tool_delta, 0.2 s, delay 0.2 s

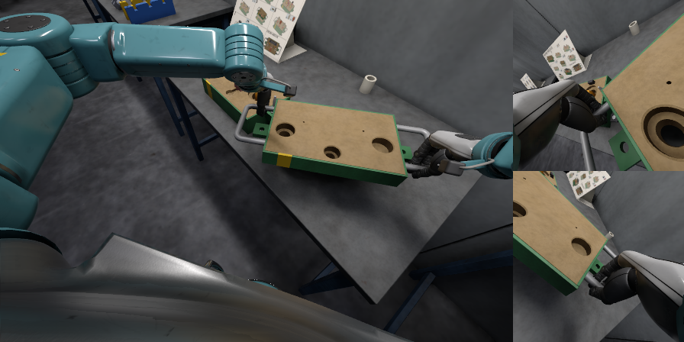R 346 368 239, -1 100 0, 22 0 98, 0, tips 16 42 123, 24 52 126, 3 48 123. L 15 370 434, -1 100 -1, -22 -1 -98, 0, tips 15 -44 123, 21 -53 125, 5 -48 124. Base. Camera 524, 0 84 55, 100 0 0

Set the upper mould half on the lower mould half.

R550483472500499515500t504531483i495482492m502491494 L467469470501500515500t504472485i499514493m500512492 B500500500
